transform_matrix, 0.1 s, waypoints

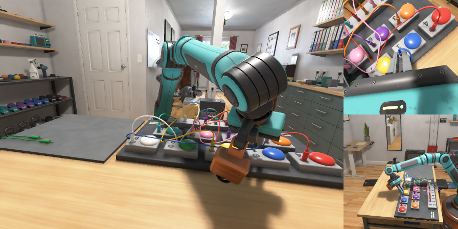R 642 574 96, -64 19 -74, 29 96 0, 10. Base. Camera 1115 511 289, -89 -35 -29, -38 92 3
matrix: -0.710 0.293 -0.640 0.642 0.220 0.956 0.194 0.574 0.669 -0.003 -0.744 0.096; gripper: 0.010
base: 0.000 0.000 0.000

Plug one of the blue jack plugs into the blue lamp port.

matrix: -0.709 0.303 -0.636 0.637 0.230 0.953 0.198 0.580 0.666 -0.006 -0.746 0.087; gripper: 0.000
